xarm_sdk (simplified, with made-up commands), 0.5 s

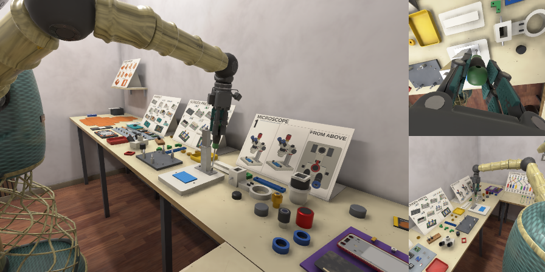R 838 -397 215, -4 11 -99, -23 -97 -10, 31. Base. Camera 461 -1110 393, 40 88 -25, 91 -41 2
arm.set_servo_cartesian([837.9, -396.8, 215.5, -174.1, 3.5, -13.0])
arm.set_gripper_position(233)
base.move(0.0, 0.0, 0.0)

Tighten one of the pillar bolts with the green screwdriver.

arm.set_servo_cartesian([837.5, -396.3, 208.2, -174.1, 3.5, -14.5])
arm.set_gripper_position(138)
